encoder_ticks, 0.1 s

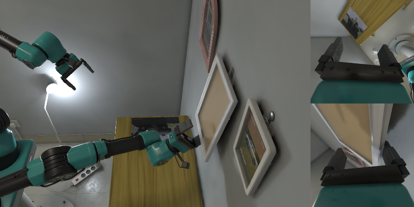R joints -17 71 41 -7 -56 -113, 967 -31 455, 77 13 62, 63 -2 -77, 94. L joints -22 -3 116 -31 41 156, 509 229 515, 56 -15 -82, -74 -54 -41, 94. Camera 774 -615 1241, 4 68 -73, 100 -6 0
1858,2860,2520,1967,1410,760,94,1794,2018,3371,1694,2516,3820,94

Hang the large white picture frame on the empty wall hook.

1864,2878,2458,1943,1512,789,94,1794,2018,3371,1695,2516,3820,94
